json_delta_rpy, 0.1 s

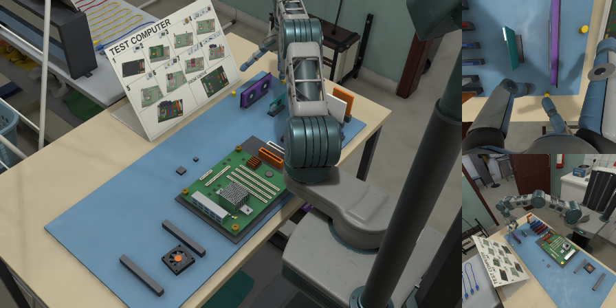R 584 -379 93, -3 -1 -100, 68 -74 -1, 22, tips 0 -21 158, 124 0 138, 0 21 157, -124 0 138. Base. Camera -167 724 1070, 46 -52 -72, -75 -66 1

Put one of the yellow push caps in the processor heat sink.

{"arm": {"position": {"x": 6.7, "y": -14.1, "z": -10.5}, "rotation": {"roll": -0.2, "pitch": 0.0, "yaw": -1.4}}}
